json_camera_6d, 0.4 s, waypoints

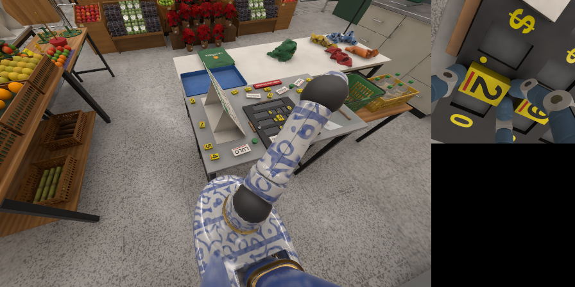R 464 -82 813, 1 53 85, -30 -81 50, 35, tips 0 -49 147, 12 8 148, -11 8 149. Base. Camera 669, 0 -55 -84
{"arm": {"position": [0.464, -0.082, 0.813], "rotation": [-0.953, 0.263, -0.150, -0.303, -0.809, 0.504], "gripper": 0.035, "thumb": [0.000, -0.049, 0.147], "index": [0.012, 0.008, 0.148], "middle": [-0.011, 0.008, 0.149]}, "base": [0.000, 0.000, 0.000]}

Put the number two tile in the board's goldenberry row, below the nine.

{"arm": {"position": [0.463, -0.082, 0.813], "rotation": [-0.953, 0.264, -0.150, -0.303, -0.809, 0.504], "gripper": 0.046, "thumb": [0.000, -0.060, 0.147], "index": [0.015, 0.010, 0.148], "middle": [-0.014, 0.010, 0.149]}, "base": [0.000, 0.000, 0.000]}
